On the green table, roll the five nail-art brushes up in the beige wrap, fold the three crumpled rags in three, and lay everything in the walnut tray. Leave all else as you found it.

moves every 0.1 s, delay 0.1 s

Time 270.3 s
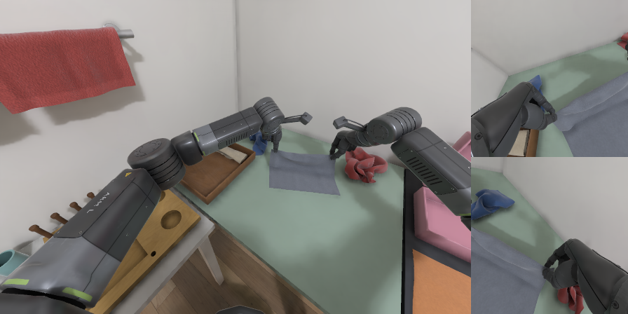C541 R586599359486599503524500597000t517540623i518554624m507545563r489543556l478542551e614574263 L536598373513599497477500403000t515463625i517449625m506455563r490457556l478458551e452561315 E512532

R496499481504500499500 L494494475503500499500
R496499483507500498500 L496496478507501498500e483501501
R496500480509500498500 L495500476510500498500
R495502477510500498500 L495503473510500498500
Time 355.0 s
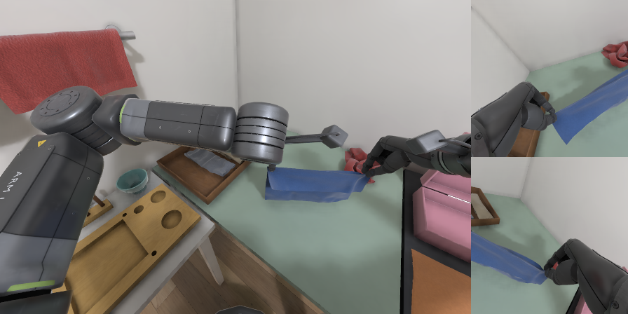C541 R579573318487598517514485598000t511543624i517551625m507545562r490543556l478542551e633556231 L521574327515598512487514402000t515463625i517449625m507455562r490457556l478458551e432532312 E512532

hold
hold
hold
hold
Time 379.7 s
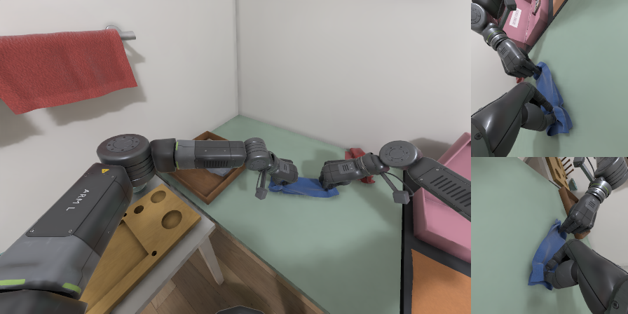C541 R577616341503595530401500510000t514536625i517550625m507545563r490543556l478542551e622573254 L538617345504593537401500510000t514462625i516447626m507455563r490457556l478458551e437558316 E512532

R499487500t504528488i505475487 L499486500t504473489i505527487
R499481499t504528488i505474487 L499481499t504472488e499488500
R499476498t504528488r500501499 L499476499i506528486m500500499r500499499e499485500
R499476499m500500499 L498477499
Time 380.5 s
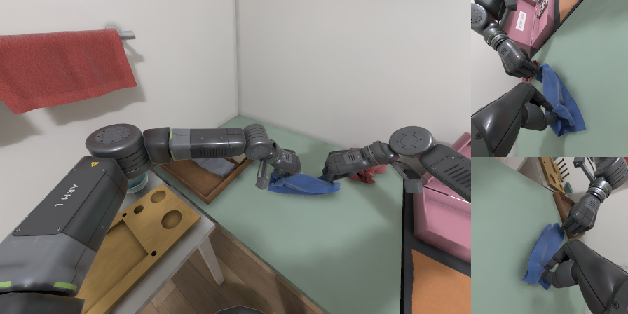C541 R577606341503595530401500510000t514538625i517550625m507545563r490543556l478542551e622569254 L538606345504593537401500510000t514462625i516447626m507455563r490457556l478458551e437551316 E512532

R499499499
R499503499 L499503499
R499511499 L499510499
R499517499 L499517500
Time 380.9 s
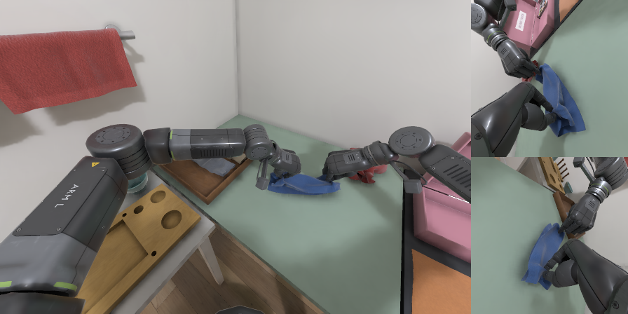C541 R577608341503595530401500510000t513538625i517550625m507545563r490543556l478542551e622570254 L538608345504593537401500510000t514462625i516447626m507455563r490457556l478458551e437552316 E512532

R499519499e499505500 L499520500
R499516499 L499518499
R499511499 L499512499
R499505499 L499506499
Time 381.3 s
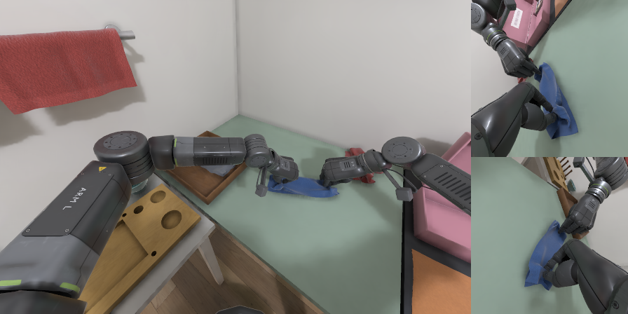C541 R577614340503595530401500510000t513538625i517550625m507545563r490543556l478542551e622571253 L538614345504593537401500510000t514462625i516447626m507455563r490457556l478458551e437556316 E512532

R499502500 L499503499
hold
hold
R499499499
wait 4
L499498500
hold
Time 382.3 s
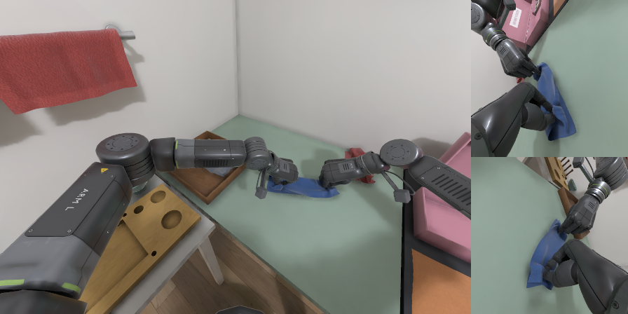C541 R577615341503595530401500510000t513538625i517550625m507545563r490543556l478542551e622572253 L538616345504593537401500510000t514462625i516447626m507455563r490457556l478458551e437557316 E512532

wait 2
L498499499t503477490i504523489m500500501r500500501
L496499499t502494497i501505497m500501505r500501502l500501501
L495499500t501514500i499483500m500501506r500501505l501501504
L495499500t500522500i498476499m500502508r500502505l501502505
L496499500t500524500i498474499m499500506r500501504
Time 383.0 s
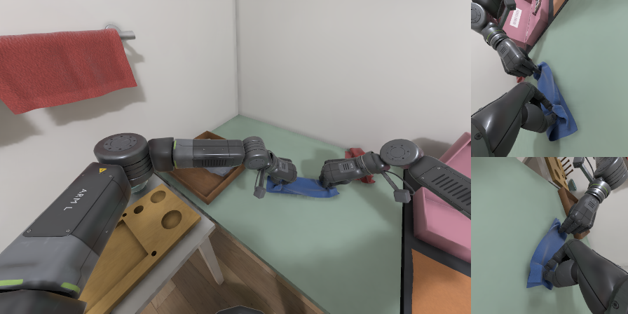C541 R577615341503595530401500510000t513538625i517550625m507545563r490543556l478542551e622572253 L537616345504593537401500510011t515472624i516435626m507457569r490458560l478459555e436557316 E512532

L496499500t500513500i499487500m499500505
L495499500t500504500i500497500r500500502l500500502
L495499500r500500502
L495499500r500500502l500500502
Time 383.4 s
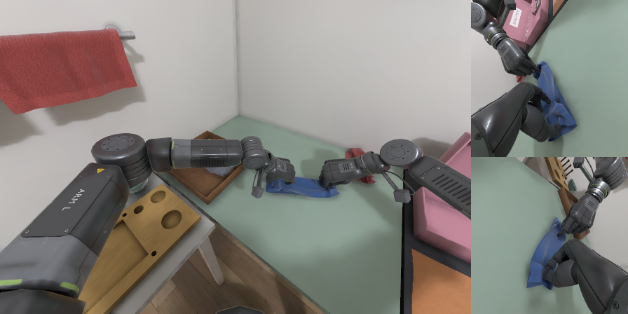C541 R577615341503595530401500510000t513538625i517550625m507545563r490543556l478542551e622572253 L536616346504593537401500510030t515484624i515422625m506457574r490459563l478460557e435557316 E512532

L496499500r500500502
L496498499
L496498499r500501501l501500501
L495498500r500501501
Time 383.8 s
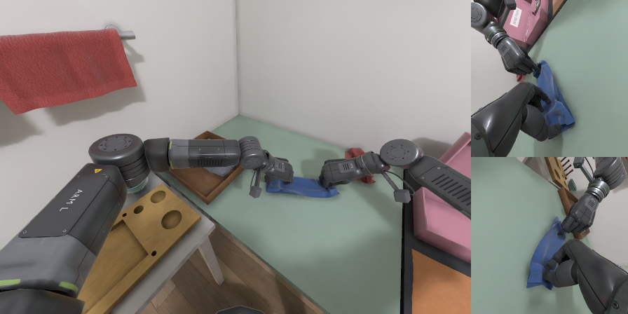C541 R577615341503595530401500510000t513538625i517550625m507545563r490543556l478542551e622572253 L534616346504593537401500510030t515484624i515422625m506457574r490459565l478460559e434557315 E512532

L495499500
L495499500
L496499499l500501500
L497499500
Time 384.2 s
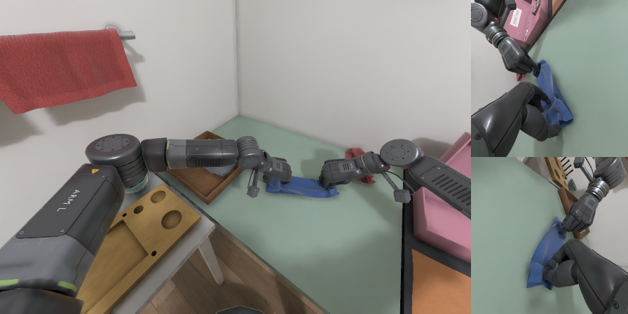C541 R577615341503595530401500510000t513538625i517550625m507545563r490543556l478542551e622572253 L533616346504593537401500510030t515484624i515422625m506457574r490460566l479461559e432557315 E512532

hold
hold
L499499499
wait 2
L500499499500500499500t500498500i500502500
L500500499t501489499i501510499m500500499r500500499l500499499
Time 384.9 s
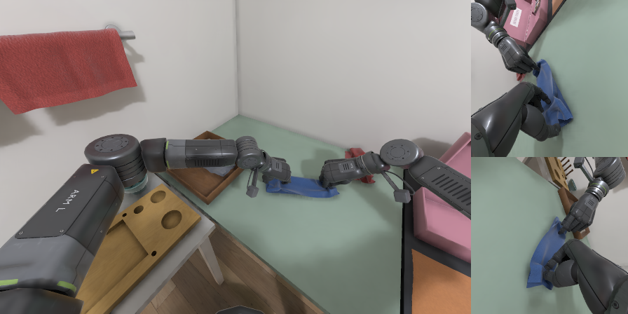C541 R577615341503595530401500510000t513538625i517550625m507545563r490543556l478542551e622572253 L532616346504593537401500510030t515484624i515422625m506457574r490460566l479461559e432557315 E512532

Lt500497500i500502500m500499500r500500501l500499500
L499501500t501488498i501511498m500500498r500500498l500500499
L499501500t499504500i499497500m500500501r500500501l500500501
L499501499
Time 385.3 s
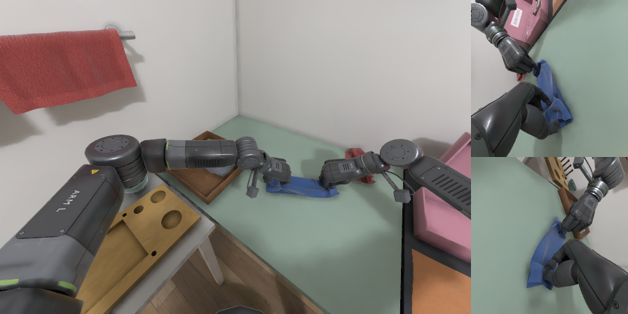C541 R577615341503595530401500510000t513538625i517550625m507545563r490543556l478542551e622572253 L533616346505593537401501510017t516475624i516430624m506457573r490460565l478461559e432558315 E512532

Li499494501r500500501
Lt500505501
hold
hold
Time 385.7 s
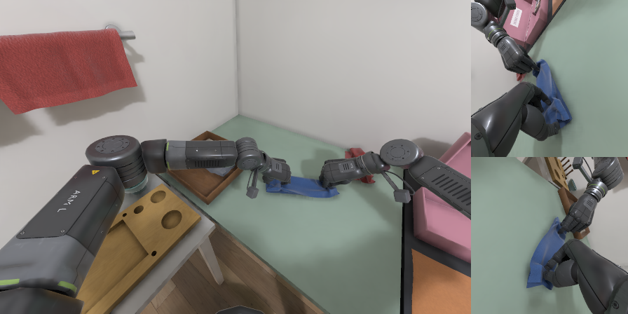C541 R577615341503595530401500510000t513538625i517550625m507545563r490543556l478542551e622572253 L533617346505593537401501510026t514482624i515425625m506457574r490460566l478461560e432558315 E512532

hold
Lt501501500i500499500
L500500500t501494500i500504500
hold
L501500499t500494500i500504500e502498501
L501500499t500495500i500504500e502498501
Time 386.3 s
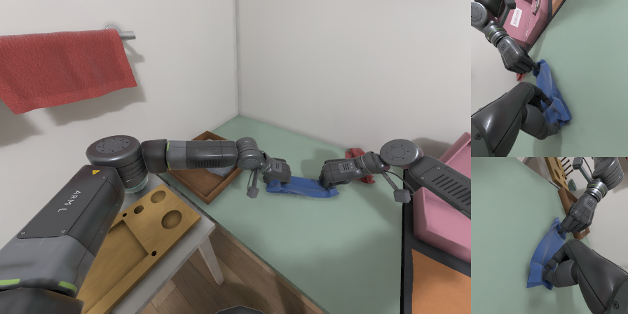C541 R577615341503595530401500510000t513538625i517550625m507545563r490543556l478542551e622572254 L533617346505593537401501510021t515478625i515428625m506457574r490460566l478461560e432558315 E512532

L501500499t500495500i500505500e503499501
L501500499t501495500e502501500
L501500499t501495500i500505500e502501500
L501501499t500494500i500505500e502501500
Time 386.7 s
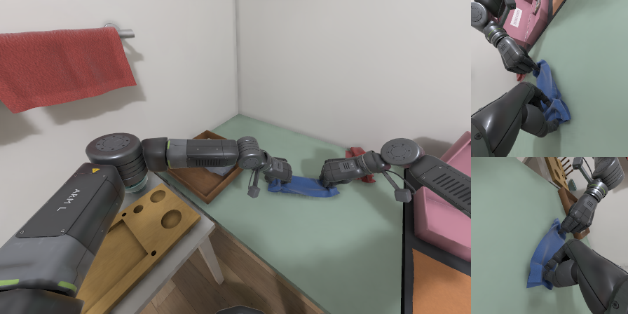C541 R577615340503595530401500510000t513538625i517550625m507545563r490543556l478542551e622572253 L534616346505593537401501510015t515474625i515431625m506457574r490460566l478461560e433557315 E512532

L501501499i500505500
L501500499t500495500i500506500
L501501499t501494500i501506500
L501501499t501494500i501507500
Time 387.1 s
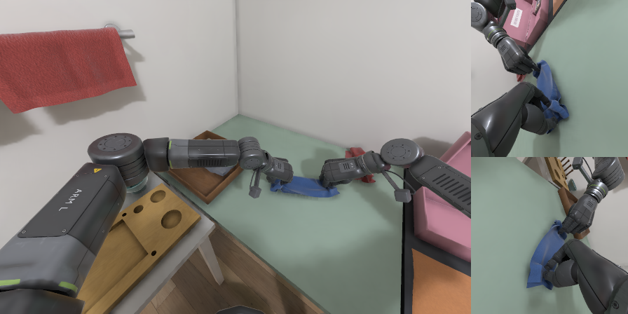C541 R577615340503595530401500510000t513538625i517550625m507545563r490543556l478542551e622572253 L535616346505593537401501510007t514468625i515435626m506457574r490460566l478461560e434557316 E512532

L501501499t501494499i501507499
L500501499500500500500t500494499i501508499
L500501499t500494499i501507499
L500501499i501506500
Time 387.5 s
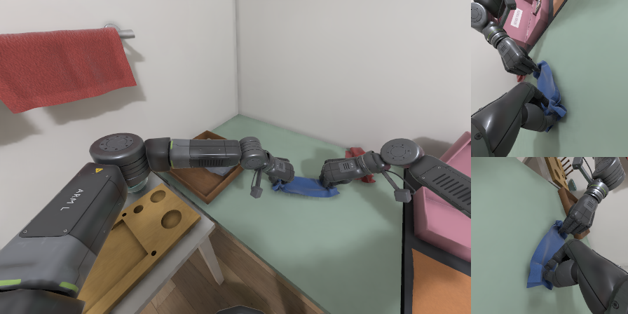C541 R577615340503595530401500510000t513538625i517550625m507545563r490543556l478542551e622572253 L535616346505593537401501510000t515463625i516441626m506457574r490460566l478461560e434557316 E512532

L501501499t501495500i501507500
L501501499i501507499
L501501499t500497499i501508498
L501501499t501494498i501506498
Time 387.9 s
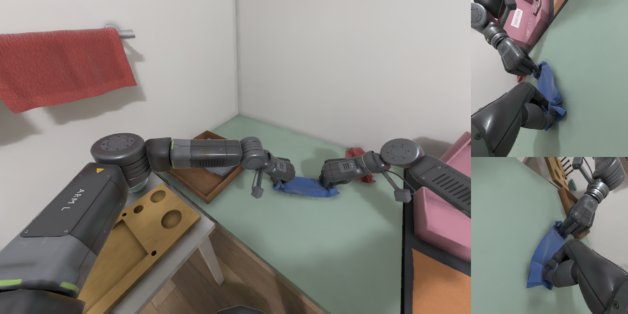C541 R577615340503595530401500510000t513538625i517550625m507545563r490543556l478542551e622572253 L536616346505593537401501510000t514463626i516444627m506457574r490460566l478461560e435557316 E512532

L501502499t501489497i502510497m500500499r500500498l501500499
L501501499t502484495i503514495m500500497r500500497l501500497
L501501499t502484495r500500497
L501502499i502514495m500500497r500500497l501500497
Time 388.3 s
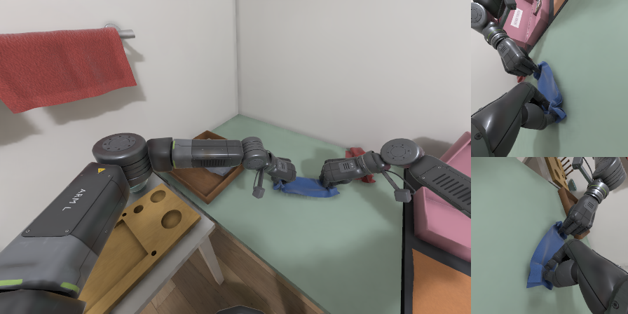C541 R577615340503595530401500510000t513538625i517550625m507545563r490543556l478542551e622572253 L537616346505593537401501510000t514463625i517446626m506457572r490460564l479461558e436557316 E512532

L501502499m501500497r500500497l501500498
Lm501500497r500500497l500500498
Lm500500497r500500497l500500498
Lm500500497l500500498
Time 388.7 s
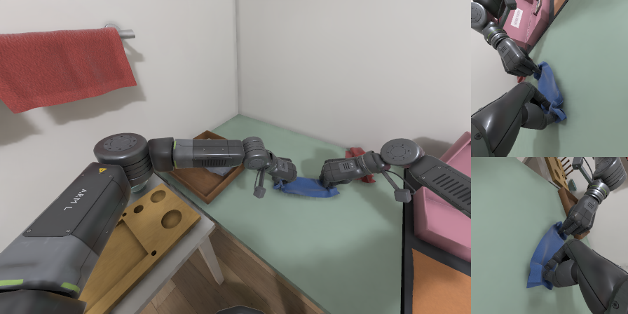C541 R577615340503595530401500510000t513538625i517550625m507545563r490543556l478542551e622572253 L538616346505593537401501510000t514463625i517446626m506457568r490460560l479460554e436557316 E512532

Lm500500497r500499497l500499498
Lm500500497l500499498
Lm500500497l500499498
L500501499t502482494i502516494m500499498r500499499l500499499
R499497499 L500497498t503474489i504524489r499498499
R499495499 L499491498t504470487i505528487
R499490499 L499486499m500499500
